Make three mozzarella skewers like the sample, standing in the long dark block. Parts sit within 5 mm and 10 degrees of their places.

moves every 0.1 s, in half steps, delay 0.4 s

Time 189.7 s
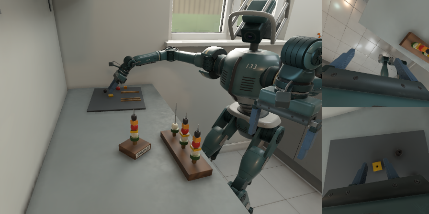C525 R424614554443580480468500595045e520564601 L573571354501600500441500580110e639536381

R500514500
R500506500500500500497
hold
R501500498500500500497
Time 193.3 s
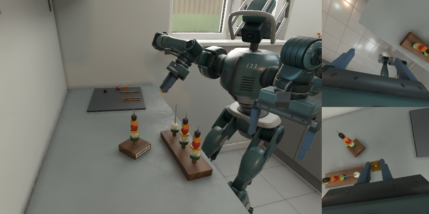C525 R506577460443580481468500595027e503535537 L573571354501600500441500580110e639536381

R516526481e508504479
R503518495e501506494
hold
hold
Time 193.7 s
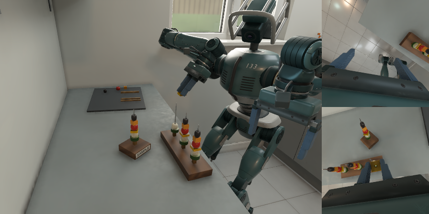C525 R523573442443580481468500595027e512529515 L573571354501600500441500580110e639536381

hold
R487500496
R471502490
R460502487
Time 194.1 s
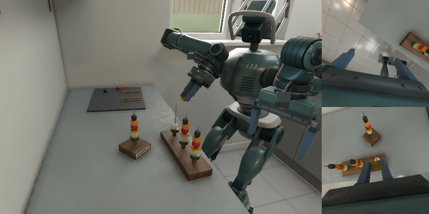C525 R525577440443580481468500595027e514529512 L573571354501600500441500580110e639536381

R460504487
R472506488
R487508496
R496514498
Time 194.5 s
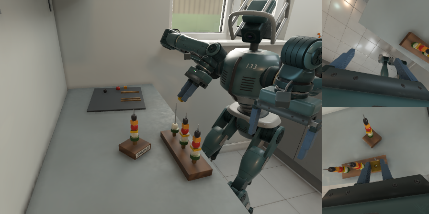C525 R521577439443580481468500595027e513530512 L573571354501600500441500580110e639536381

R498524499
R500544500
R500562500
R500578500
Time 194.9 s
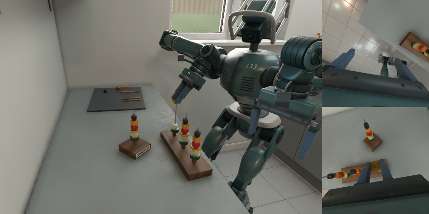C525 R515579437443580481468500595027e512531513 L573571354501600500441500580110e639536381

R503584499
R503570499
R502548501501500498515
R502524501
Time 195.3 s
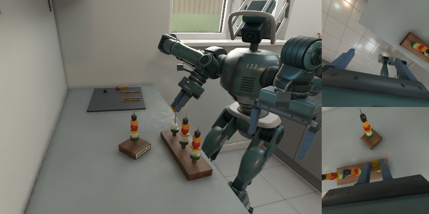C525 R515589437443580481468500595027e511536512 L573571354501600500441500580110e639536381

R500508500
hold
hold
hold
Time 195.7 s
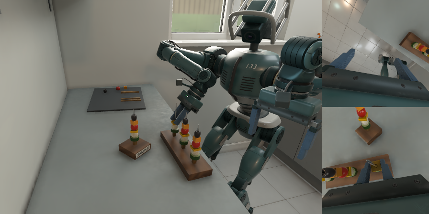C525 R516603437443580481468500595033e509543509 L573571354501600500441500580110e639536381

R512480504
R523458512500500500503
R531436527e505458516
R523428547e500452536
R487448574499500502500e479468574
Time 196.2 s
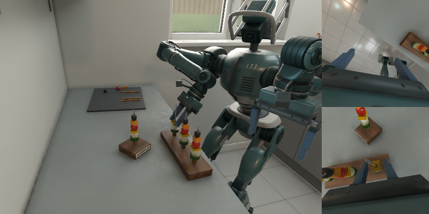C525 R516603437443580481468499595042e509544509 L573571354501600500441500580110e639536381

R445478597e462492611
R421496608500498500500e460508634
R419500609e470514644
R421500608
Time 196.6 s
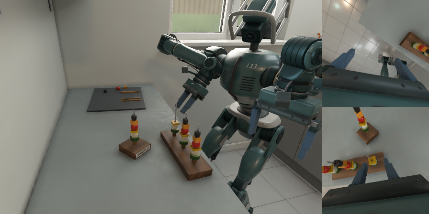C525 R521589444443580481468500595045e510536513 L573571354501600500441500580110e639536381

R421502608501500503500
R421500608
R421500608
R421500608
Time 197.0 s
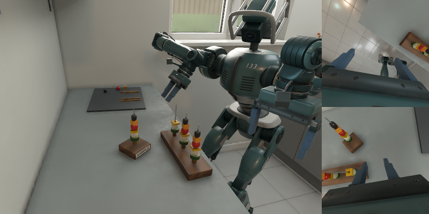C525 R505588467443580480467501594045e502536540 L573571354501600500441500580110e639536381

R421502608499500502500e552548624
R420504610e562548614
R422506611501498503500
R425508610500496504500
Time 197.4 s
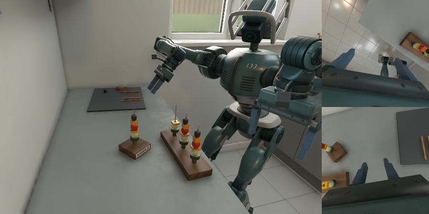C525 R488588490443579479466500594045e503545571 L573571354501600500441500580110e639536381

R427512611500496504500
R430518613500496504500
R431522611499496506500
R433524612499494506500
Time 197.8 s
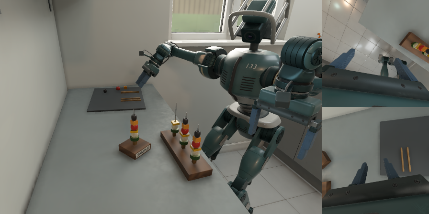C525 R471590514442579478465501594045e516556596 L573571354501600500441500580110e639536381

R436524611499494506500e547530526
R435526613497494505500e539528520
R436526611497494505500e529516514
R436526611499494506500e517512506
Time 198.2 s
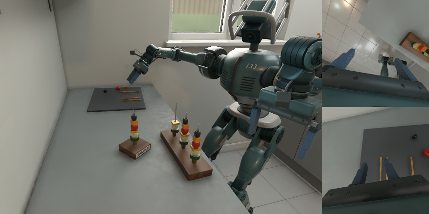C525 R456594538440576475462500592045e530566610 L573571354501600500441500580110e639536381

R437528609499494506500
R443540597497494505500
R453556580500494504500
R471556548
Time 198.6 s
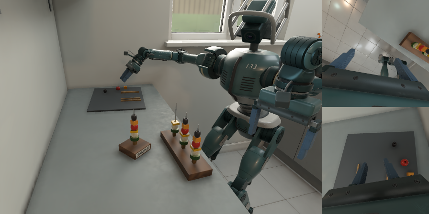C525 R442600562439574471457501590045e539571615 L573571354501600500441500580110e639536381

R487550521
R498530504
hold
R501500498
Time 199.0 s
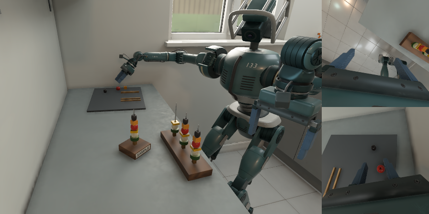C525 R430611582438571467453501588045e538571614 L573571354501600500441500580110e640535381

R500500500
R500502500500500500497
R502512496
R504522496e502508501
R502530496
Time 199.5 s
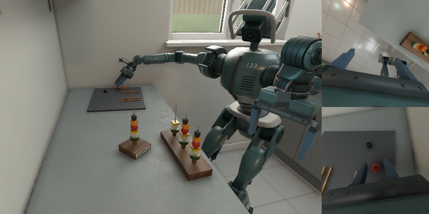C525 R430615583438571467453500589045e537570614 L573571354501600500441500580110e640535381

R500530500
R500522500500500500497
R500512500
R500504500500500500497
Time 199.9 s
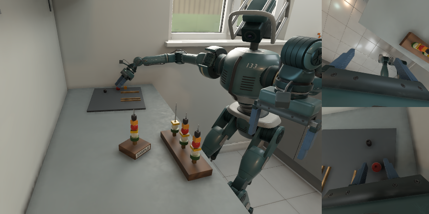C525 R430618582438571467454500589045e537571614 L573571354501600500441500580110e639536381

R500502500
R500502500500500500497
R500500500
R500500500500500500497
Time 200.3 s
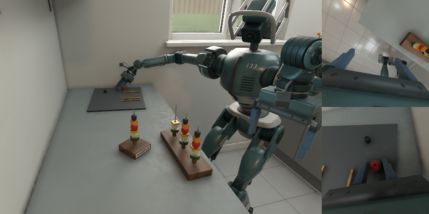C525 R430622582438571467454500589036e537571614 L573570354501600500441500580110e639536381

hold
R500500500500500500497
hold
R500492500500500500497
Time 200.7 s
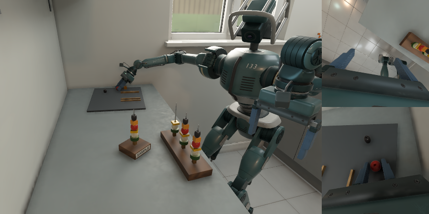C525 R430622582438571467454500589030e537571614 L573571354501600500441500580110e639536381

R502472501
R504446497
R511418483
R521402466e509504504
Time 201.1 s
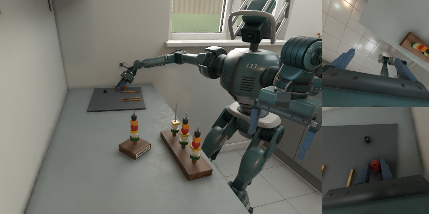C525 R430622582438571467454500589027e537571614 L573571354501600500441500580110e639536381

R539408439500498500500e511506505
R555426418e511504505
R565450401500498500500e511502505
R572466393500498500500e507500504
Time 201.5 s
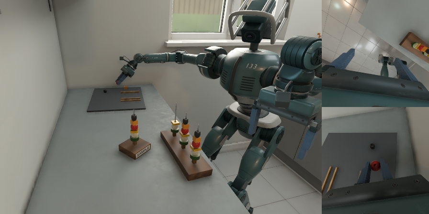C525 R432608580438571467453500589026e538571614 L573571354501600500441500580110e639536381

R573474389e496498498
R572474388498496499500e482492491
R572474388e474486489
R572476391e461478480
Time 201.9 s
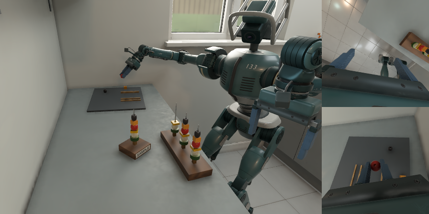C525 R444594561438571466453500588026e541572616 L573571354501600500441500580110e639536381

R573474389500496500500
R573474389
R572474391
R571474390499498497500
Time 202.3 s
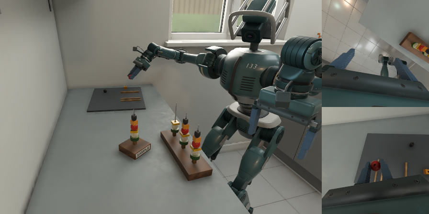C525 R460588538438571465451500587026e538570614 L573571354501600500441500580110e639536381

R571474390499496497500e424438424
R573474389e427428410
R572472391500498500500e433424393
R572474391500496500500e444428380
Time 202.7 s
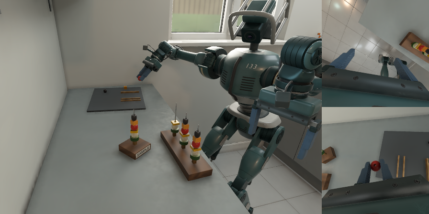C525 R476582514439571465450499586026e526563606 L573571354501600500441500580110e639536381

R572474391498496499500e457430371
R572474391e471432365
R573474389e487436360
R573474389500496500500e503444360
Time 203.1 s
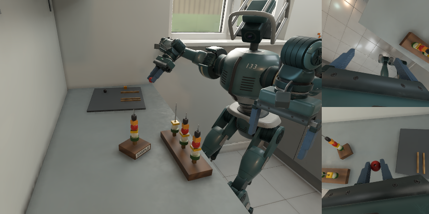C525 R491576490439571464448499585026e510548586 L573571354501600500441500580110e639536381

R573472389e516452365
R571480394500496500500e526462372
R565508405e528482386
R551532425498496499500e523500409
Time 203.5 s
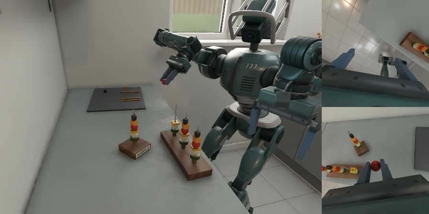C525 R507570467440571463447500585026e504533557 L573571354501600500441500580110e639536381

R529548456
R510546485
R503528499
R500508500
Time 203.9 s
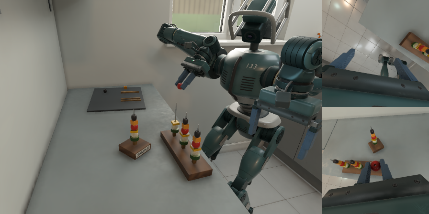C525 R521569445441571462445499584026e509525529 L573571354501600500441500580110e639536381

hold
hold
R487500491
R473500482
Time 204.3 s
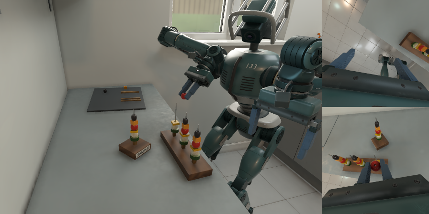C525 R524576442441571461445500583026e510528521 L573571354501600500441500580110e639536381

R462502477
R462502477
R475504483
R488508492
R495516497500500500500
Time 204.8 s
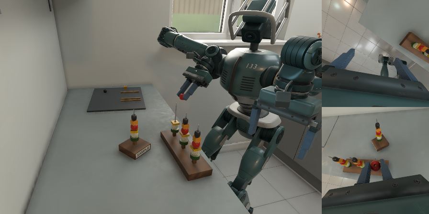C525 R521576440441571461444500583026e510529521 L573571354501600500441500580110e639536381

R498526499
R500544500
R503560499
R502572501e494528486
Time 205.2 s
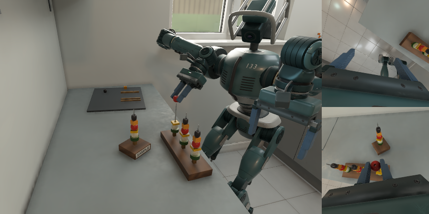C525 R515577436441571461444500583026e509531521 L573571354501600500441500580110e639536381

R502574501e494530486
R500558500e496528487
R500540500500500500516e497518492
R500520500
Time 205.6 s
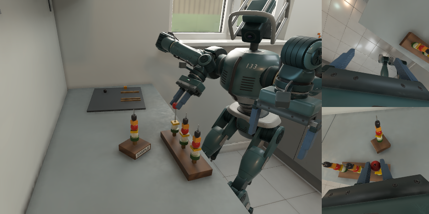C525 R515586436441571461445500583026e507535519 L573571354501600500441500580110e639536381

hold
hold
hold
hold
